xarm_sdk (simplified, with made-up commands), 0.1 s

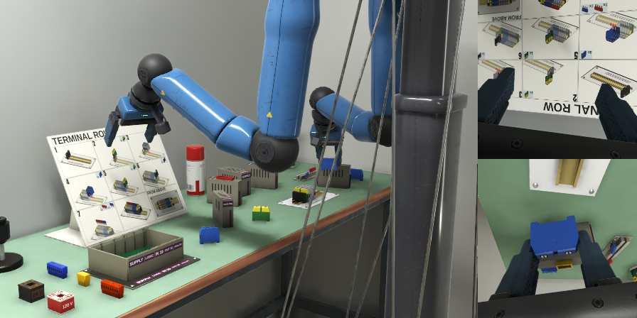R 345 -451 107, 10 -44 -89, 95 32 -5, 46. L 532 216 248, 63 -23 -74, 34 94 0, 94. Base. Camera -564 1248 490, 59 -79 -20, -80 -60 0
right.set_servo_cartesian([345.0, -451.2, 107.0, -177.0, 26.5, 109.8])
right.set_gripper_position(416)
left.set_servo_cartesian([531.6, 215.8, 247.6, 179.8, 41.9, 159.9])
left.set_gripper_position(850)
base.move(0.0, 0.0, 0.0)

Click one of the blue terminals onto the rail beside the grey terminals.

right.set_servo_cartesian([353.3, -405.4, 92.2, -178.0, 28.7, 101.1])
right.set_gripper_position(328)
base.move(-0.2, 0.0, 0.0)
